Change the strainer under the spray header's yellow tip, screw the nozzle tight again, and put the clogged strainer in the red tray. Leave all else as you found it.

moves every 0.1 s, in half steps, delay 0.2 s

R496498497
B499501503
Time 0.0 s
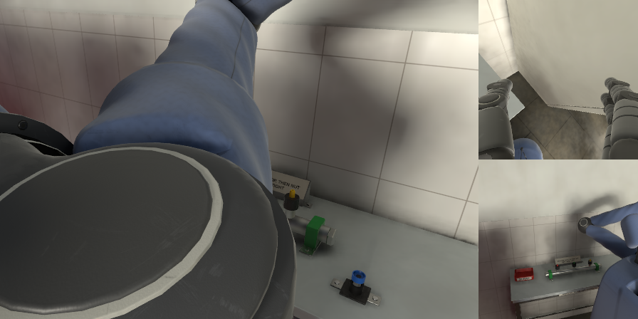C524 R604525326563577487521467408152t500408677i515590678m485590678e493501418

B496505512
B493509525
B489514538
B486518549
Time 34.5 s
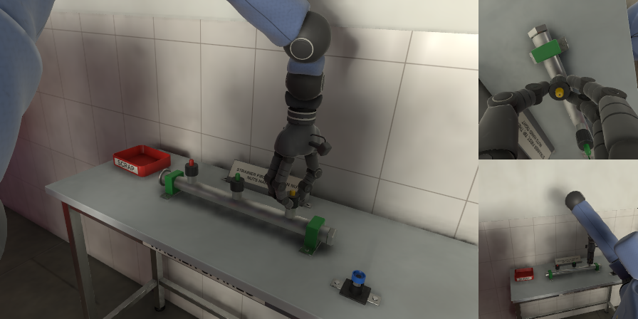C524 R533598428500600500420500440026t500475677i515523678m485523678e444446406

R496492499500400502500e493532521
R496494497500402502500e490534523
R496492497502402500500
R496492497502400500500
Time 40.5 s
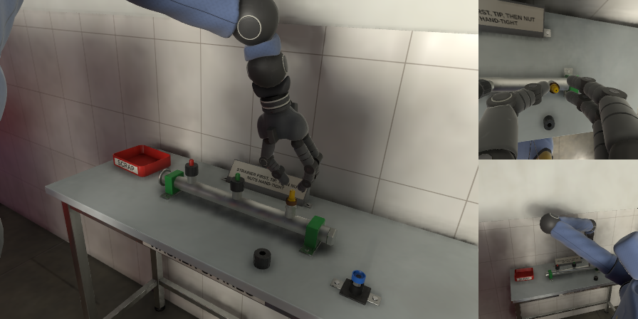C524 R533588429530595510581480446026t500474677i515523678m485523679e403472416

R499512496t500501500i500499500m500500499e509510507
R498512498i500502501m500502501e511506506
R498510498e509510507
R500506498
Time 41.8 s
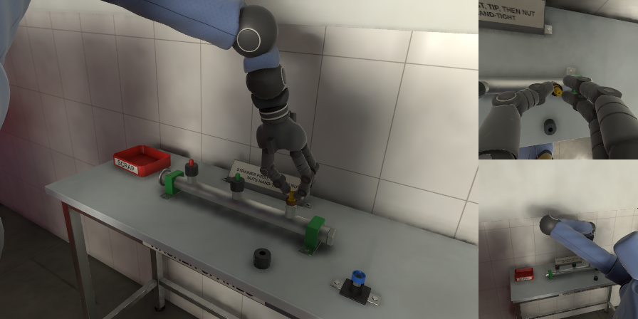C524 R533593429530595510581480446013t500481677i515516678m485516678e404475418

Rt500501499i500494499m500499499
Rt500503498i500498499m500496498
Rt500506497i500498498m500494497
hold
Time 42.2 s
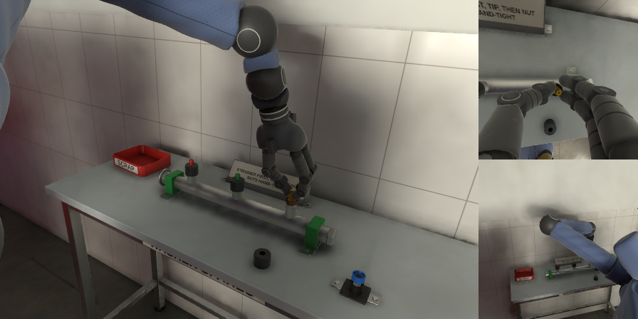C524 R533593429530595510581480446004t500485677i515509678m485513679e404475418

R498494498
R493478491
R487462480t500504499
R470470455496502497500
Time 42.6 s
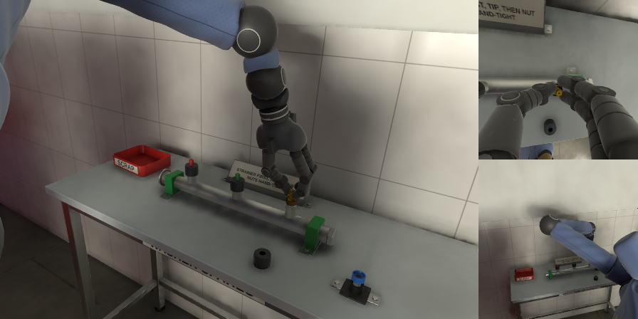C524 R533593429530595510581480446001t500486676i515507676m485513678e404475418

R457498437
R460542445496502497500e469534505
R475578462494502497500e489556521
R489596478e501576533
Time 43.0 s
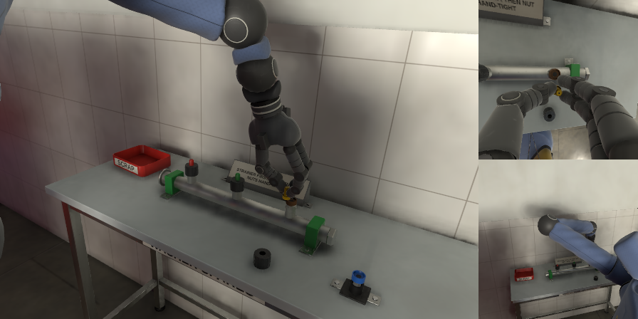C524 R527589421532594509581478445001t500486677i515507676m485513678e396473415

R494594489e505580535
R495572493498500500500e506564527
R497548495e505548519
R496528497e506528511
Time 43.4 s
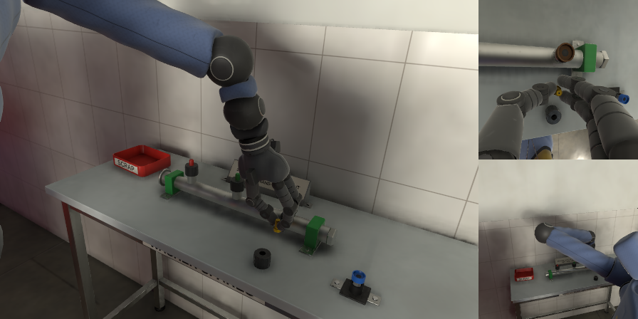C524 R524608416533594506580476445001t500486677i515507676m485513678e395486420

R498518498
hold
R498500498
hold
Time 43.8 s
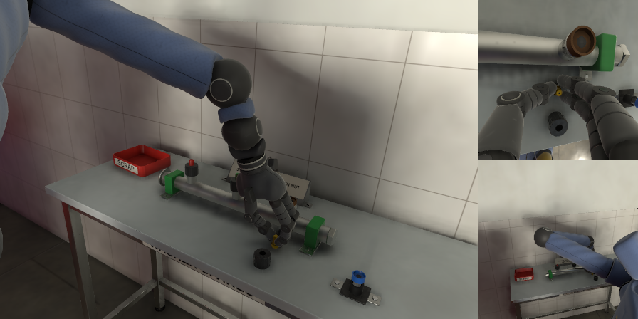C524 R523617415533594505580475445001t500486677i515507676m485513678e396493422

hold
Rt500503498m500495498
R500496500500496500500t500501499m500498499
Rt500499500i500501500m500501500
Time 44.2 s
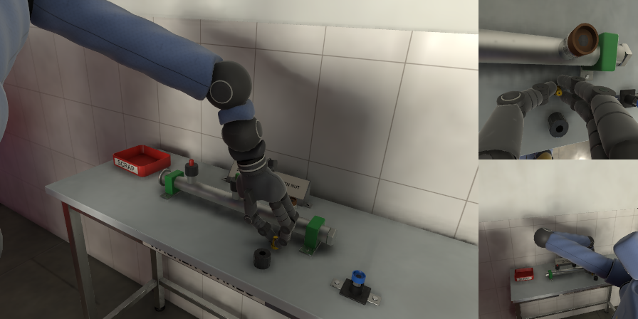C524 R523617415533594505580475445001t500486677i515507676m485513678e396493422

Rt500498500i500503500m500502500
R499494496t500497500i500504500m500503500
R499488496t500496500i500505500m500504500
R498472498t500489500i500514501m500511500
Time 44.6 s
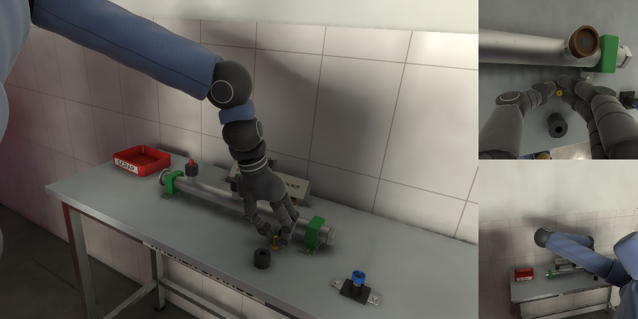C524 R523617415533594506581475447004t500484677i515508676m485515679e396493422

R498454498t500490500i500514501
R500434498499500506500i500511501
R504418501498500512500i500506501e537420481
R512408512497500522500
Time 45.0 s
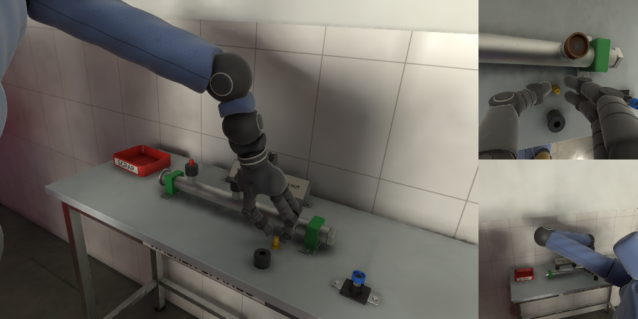C524 R523613415533594506581475447020t500477677i515518677m485522679e395489421

R520408525494500529500
R534438544493500531500
R542478557494500529500
R534514546496500526500
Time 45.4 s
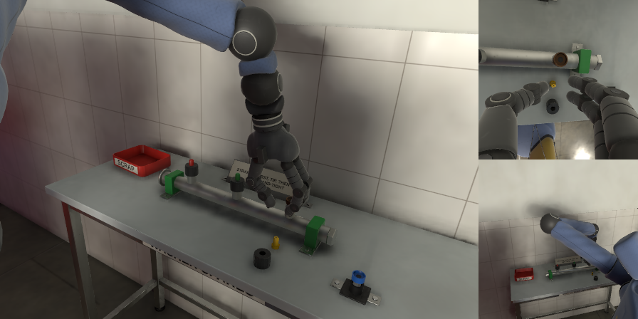C524 R525594418519598504584486447031t500472677i515526678m485526679e407470416

R518532525497500518500e591500512
R505532507e553512510
R496526499502500502500e525518512
R496514497e515518510
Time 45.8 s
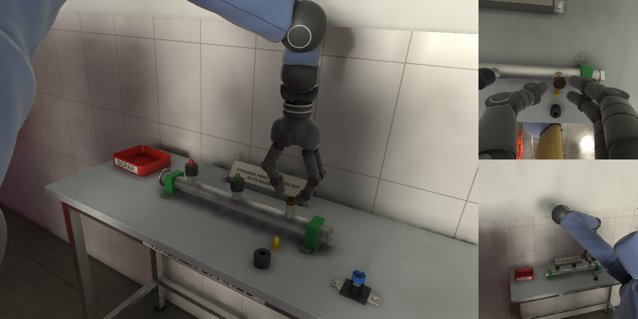C524 R532594427502600500585498448031t500472677i515526678m485526679e429465418

hold
hold
hold
R501498496t500504500i500496500m500494499
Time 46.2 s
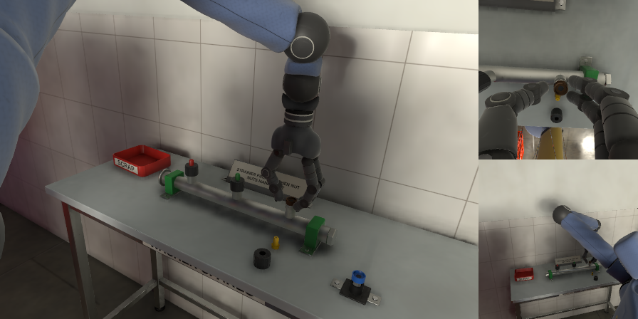C524 R532599428500600500585500448031t500472677i515526678m485526679e432467419

R501500496t500505500i500495500
Rt500505500i500495500m500494500
Rt500505500i500495500m500495500
Rt500505500i500495500m500495500
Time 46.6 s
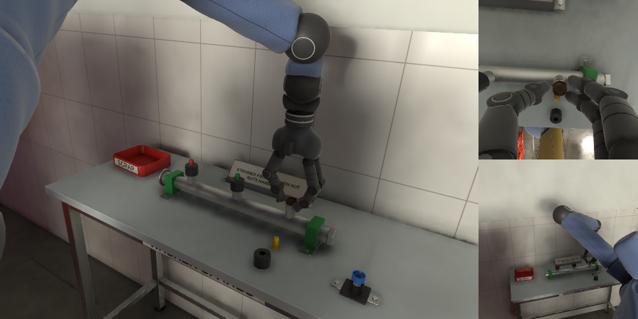C524 R532599428500600500585500448025t500475677i515523678m485522678e432467419

Rt500505500i500495500m500495500
Rt500499500i500495500m500499500
Rt500505498i500497499m500495498
Rt500517493i500489495m500487495
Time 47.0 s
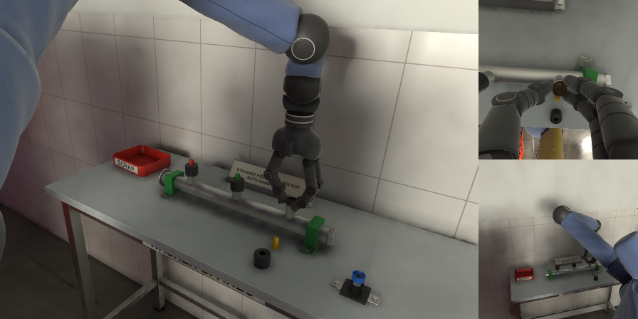C524 R532600428500600500585500448016t500480677i515518678m485518678e432467419

R498496498t500523490i500485493m500483493
R498490498
R498482498m500483493
R498470498t500523489i500484493m500481492
R498458498t500525488i500481492m500479491
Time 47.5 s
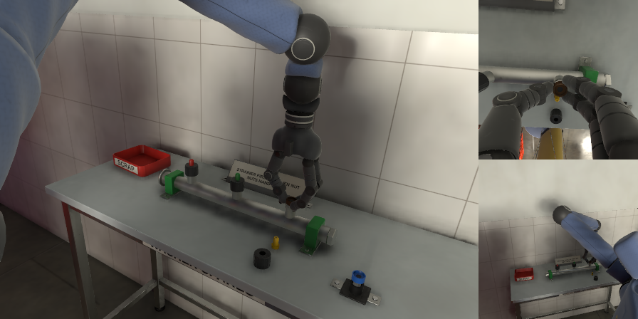C524 R532599428500600500585500448012t500482676i515516677m485517678e432467419

R498452498t500528486i500479491m500477490
R496446501502496500500
R475442516506490499500
R452448535510484498500m500476489e455474479
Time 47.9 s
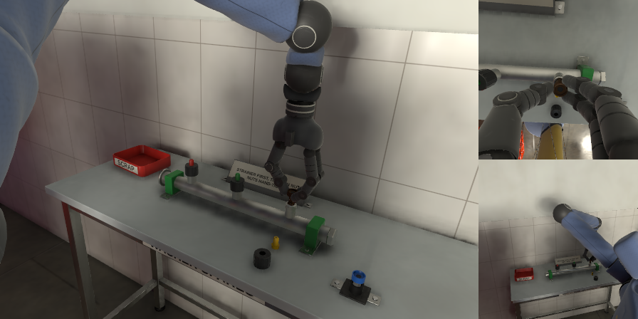C524 R532593428500600500585500448011t500483676i515516677m485517678e430463417

R429462552509482497500t500525488i500481492m500478491e438484480
R417474564509484497500t500520491i500485494m500482493e434494484
R413484570508486499500t500519491i500486494m500483493e433500486
R411490567506488499500e437504488
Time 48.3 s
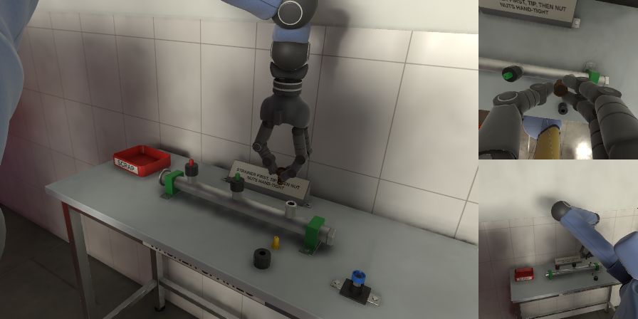C524 R523583435501600506590501457011t500483676i515516677m485517678e420457412

R413492568506490499500e439508489
R411494569508490499500e441510489
R411496569508488499500t500521491i500484494m500482493e445514490
R413496568508488499500e447514490
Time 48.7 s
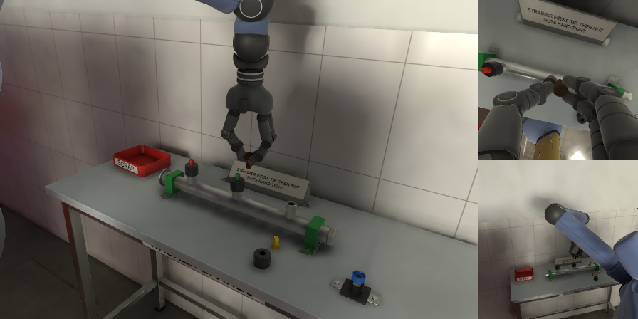C524 R504581450502599510594502465011t500482676i515516677m485517678e404457408

R413496570508486499500t500520491i500485494e451514489
R413496570508486499500t500522490i500483493m500480492e453516489
R411496567508486499500t500525488i500481492m500478491e453518489
R413496568510488498500t500522490i500483493m500480492e459518492
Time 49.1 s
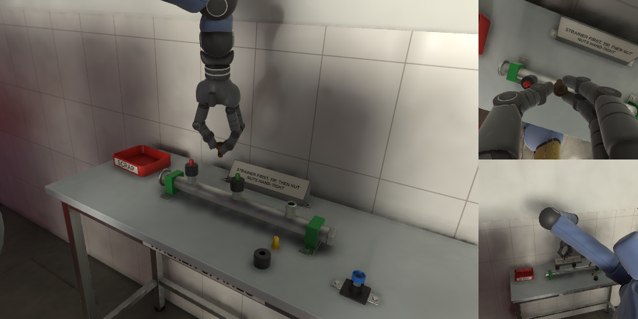C524 R485581466502599516596502474011t500482676i515516678m485517678e391459405

R411496567510486498500t500521490i500484493m500481492e461518492
R411496567508486499500t500522490i500483493m500480492e466520495
R411496569508486499500t500525488i500481492m500478490e468520495
R413496570508488499500t500527486i500479491m500476489e470520495
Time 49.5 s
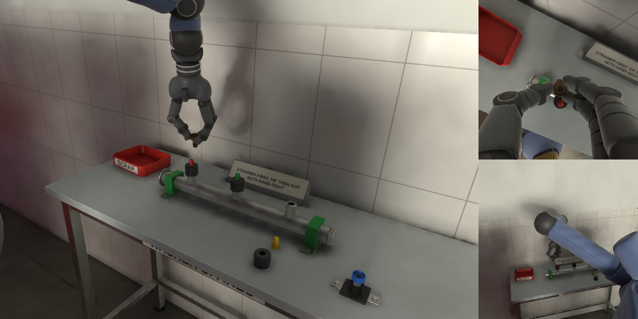C524 R467581481502598521599502484011t500482676i515516678m485517678e380463401

R413498568508488499500e474522498
R413502568508488499500e476526500
R413508568508488499500e477530503
R413514568510488500500e479534507
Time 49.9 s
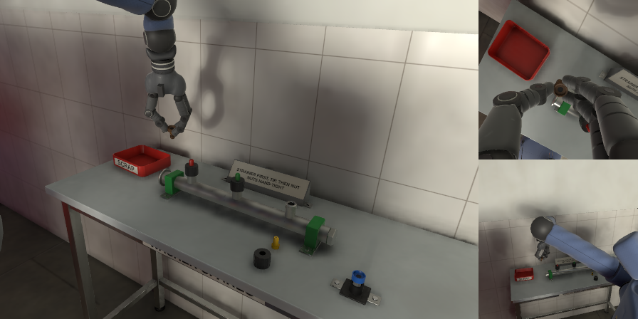C524 R448581497501597526600501493011t500483676i515516677m485517678e373466399

R417526564510484498500e478540509
R425540557512482498500e480546513
R448552539512482498500e483550516
R470550522510486498500e488544514
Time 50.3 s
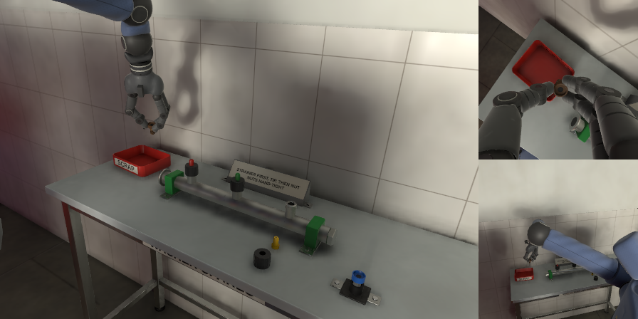C524 R429585512499595531600500503011t500483676i515516677m485517678e367473399

R489532506506492499500
R498508500504496501500t500525488i500481491m500477490
Rt500519492i500485494m500482493
hold
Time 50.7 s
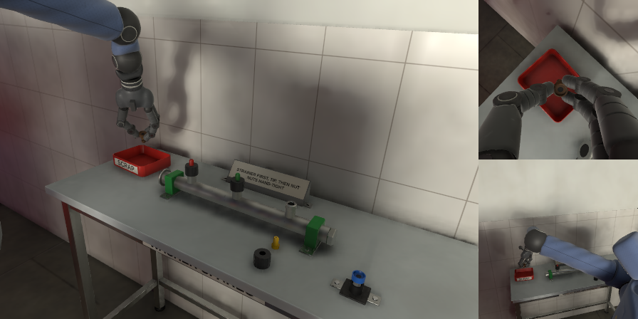C524 R421595518497593537599498513011t500483676i515516677m485517678e364480401

R499500496t500519492
R498520498i500486494
R498540498
R500554500
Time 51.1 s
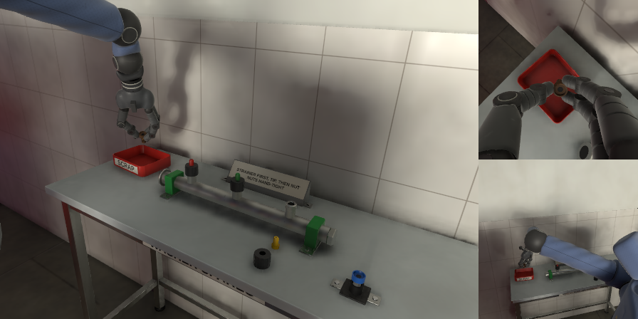C524 R421595518497593537599498514011t500482676i515516677m485517678e364480401

R500556498
R499550496e504534517
R499538496e504526513
R498526498e504522511
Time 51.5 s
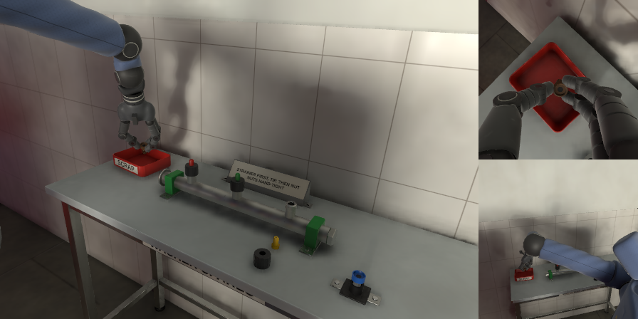C524 R421606518496593537599498514011t500482676i515516677m485517678e364487404

R498516498e503518509
R498504498e505510507
hold
hold
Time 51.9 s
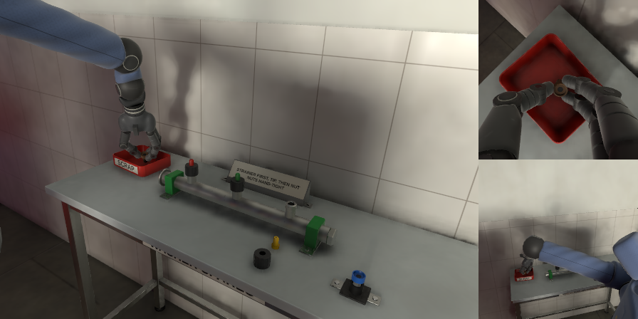C524 R421613518497593537599498514011t500482676i515516677m485517678e364491405

hold
R498496498500498500500t500515494i500489496m500486495
R498496498500496500500t500505498i500496498m500495498
Rt500499500i500501500m500501500
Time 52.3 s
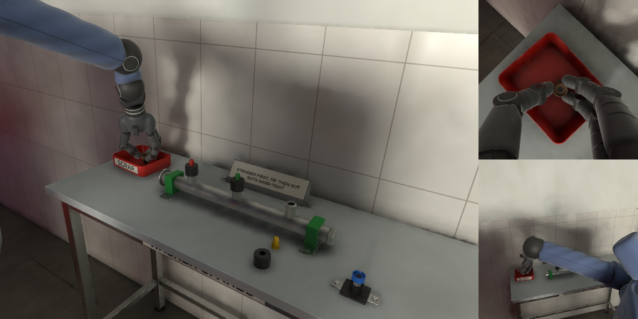C524 R421614518497593537599498514011t500482676i515516677m485517678e364491405

Rt500498500i500502500m500502500
R498494498t500497500i500503500m500503500
R498488498t500496500i500504500m500504500
R500472498t500488500i500513500m500513500
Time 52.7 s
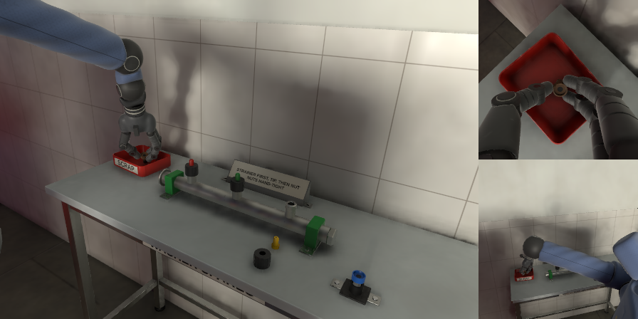C524 R421613518496593537599498515016t500479677i515518678m485519679e364491405

R500456498t500490500i500511500m500510500
R501440496500504500500
R503430490500508498500e502466488
R517420478498514498500e511438479
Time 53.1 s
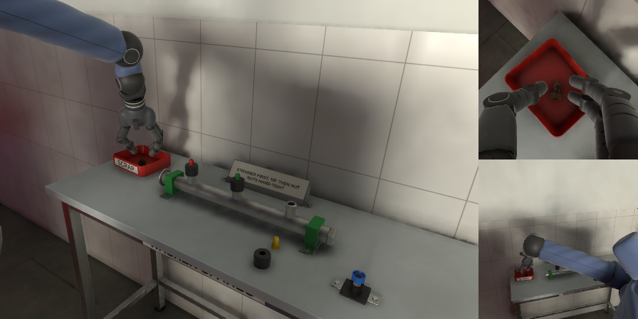C524 R421607518496593537599498515038t500469677i515529678m485530679e364488404

R534412463498520498500e532404473
R553424445496522499500e537402469
R563440433496520499500e536416473
R568462425496516497500e534432477
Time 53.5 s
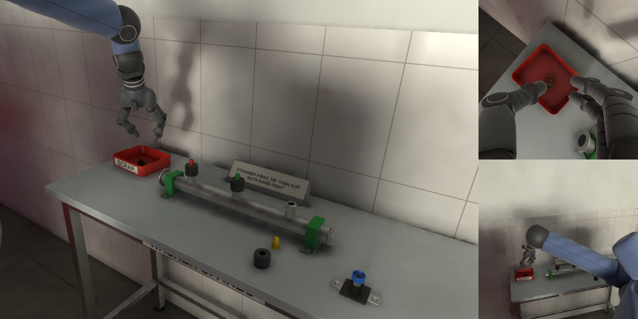C524 R427591513501593537600497503040t500468677i515530678m485531679e365474398

R575474422496516497500e525452484
R575486420496514497500e517474493
R577492423496514497500e514484498
R577496421496514497500e516490500
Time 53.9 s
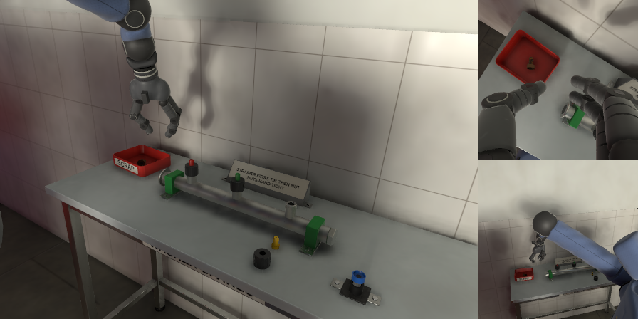C524 R443583497506594535600496491040t500468677i515530678m485531679e371457392

R577496419498514500500e518490503
R577498419498514500500e519490505
R577498421496516497500e523490508
R577498421496516497500e525490510
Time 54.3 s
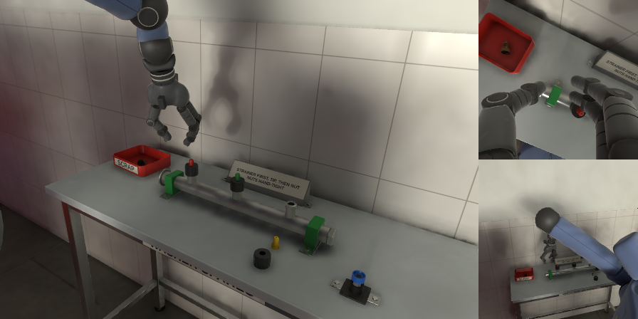C524 R457583483510594533598496483040t500468677i515530678m485531679e374453390

R577496421496514497500e528492512
R577496421496514497500e530492513
R577496421496516497500e534492513
R577498421498516498500e538492516
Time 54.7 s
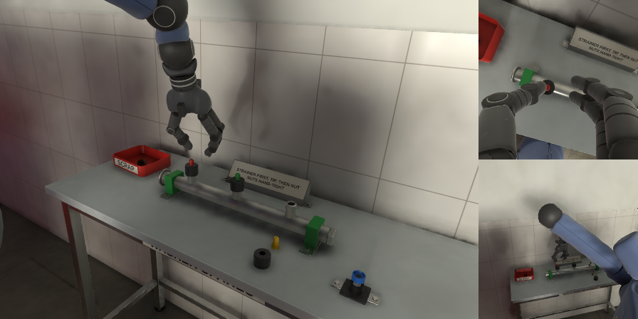C524 R476583464514594530596495471040t500468677i515530678m485531679e379449390

R577498421498514498500e542492517
R577498421496514497500e546492517
R577496421496516497500
R577496421496516499500
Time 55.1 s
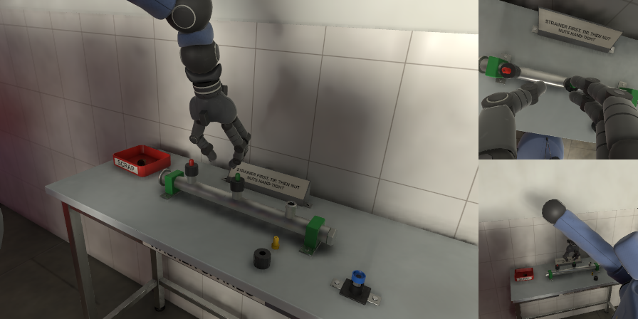C524 R493583447518595527592493461040t500468677i515530678m485531679e387446392

R575496420498516500500e558492519
R577496421498516498500e560492517
R577498419496514497500e552508528
R577498421496514497500e554516532
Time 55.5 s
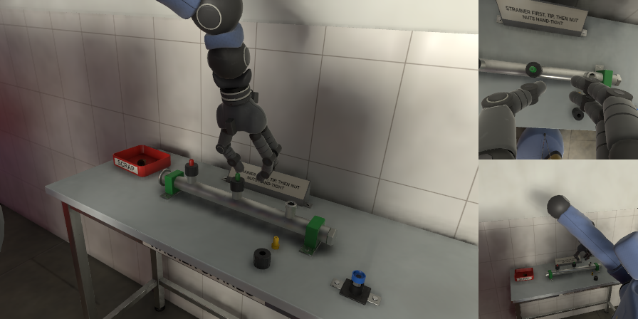C524 R510583431521595523587493450040t500468677i515530678m485531679e398443395

R577498421496514497500e563508528
R577496421498514498500e574498519
R575498420498514498500e578498516
R575502420498514498500e582502517
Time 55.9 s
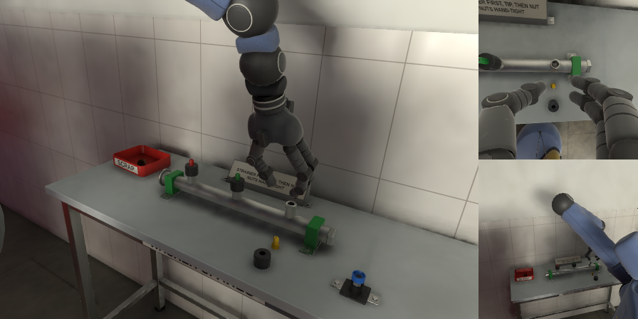C524 R527583414525595519581490442040t500468677i515530678m485531679e411443399

R577506421498514498500e586506517
R577514421496514497500e592512518
R572524424496516497500e592520520
R567540431496520497500
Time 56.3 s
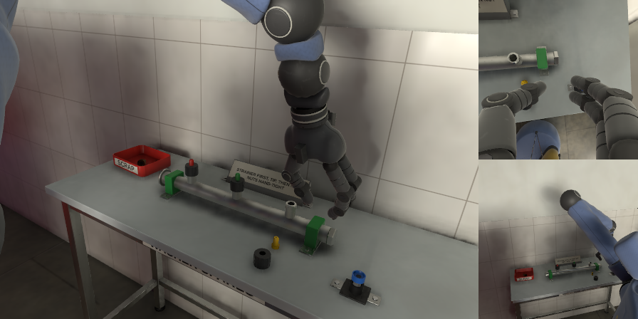C524 R544585397527595516575490434040t500468677i515530678m485531679e429442401

R558556440496522497500
R537562459496520497500
R517554478498514498500e538548532
R503530490500508498500e519530519
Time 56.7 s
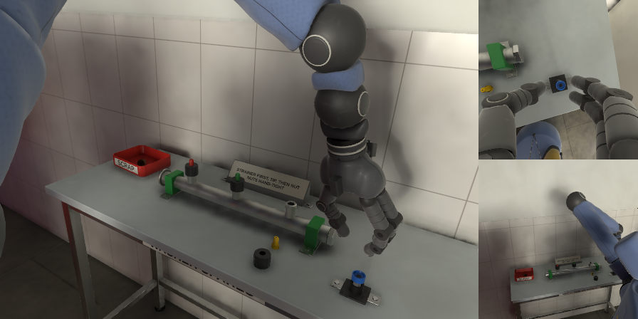C524 R558595384530595509564487425040t500468677i515530678m485531679e448447407

Re509514509
hold
hold
hold
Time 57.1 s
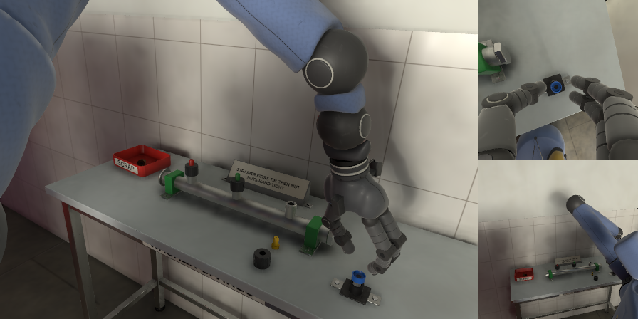C524 R559601382531595507560486421040t500468677i515530678m485531679e452453410

hold
hold
R498498500
hold
hold
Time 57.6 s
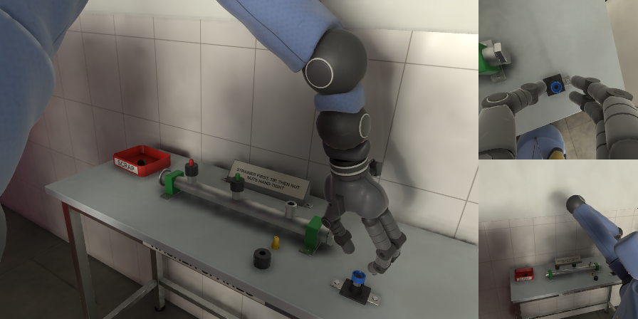C524 R559601382531595507560486421040t500468677i515530678m485531679e452453410

hold
R503516496t500503499i500499500m500497499
R505532497t500511497i500493498m500491497
R505536497t500504499i500498500m500496499
R502528498t500510497i500491498m500491498e520524513
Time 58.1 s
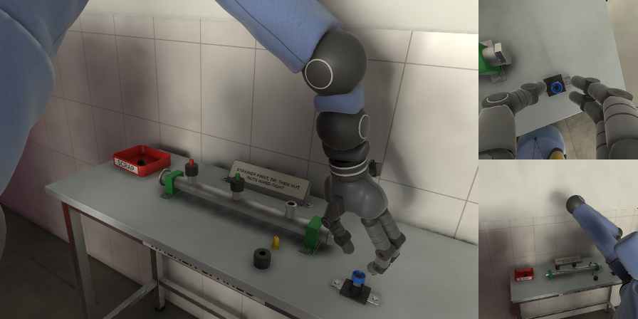C524 R559602382531595507560486421039t500468676i515530678m485530678e453455411

R498524498t500496502i500501501m500503501e519522511
R499520496e514522512
R498512498e511516510
Rm500502501e507510505
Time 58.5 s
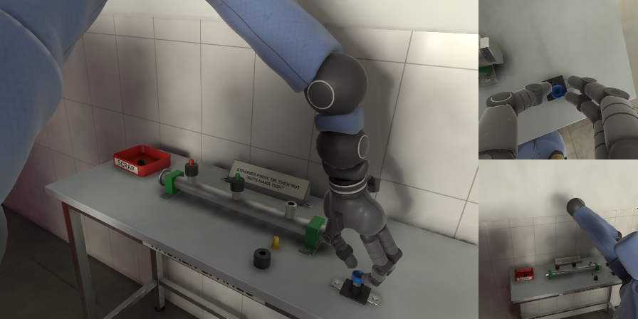C524 R560610382531595507560486421024t500477674i515524677m485523676e457459414

hold
hold
hold
Rt500504500i500497500m500496500
R498500498t500505500i500491500m500495500
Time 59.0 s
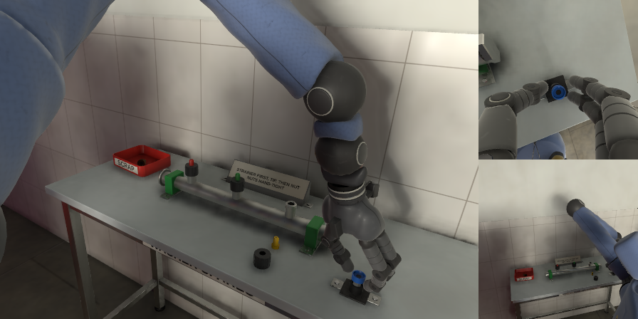C524 R560612382531595507560486421034t500471677i515527678m485528678e458461414

Rt500505500i500496500m500495500
Rt500505500i500496500m500495500
Rt500505500i500496500m500495500
Rt500502500i500498500m500498500
Rt500504498i500497499m500497498
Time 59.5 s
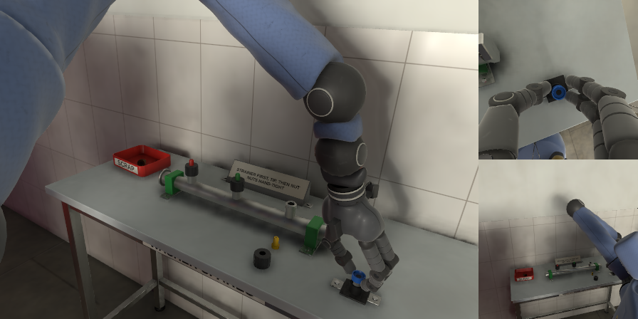C524 R560612382531595507560486421022t500477677i515521678m485522678e458461415

R500494498t500507497i500496498m500494497
R500480498m500494498
R498464498i500497499m500493498
R498454498e486476488
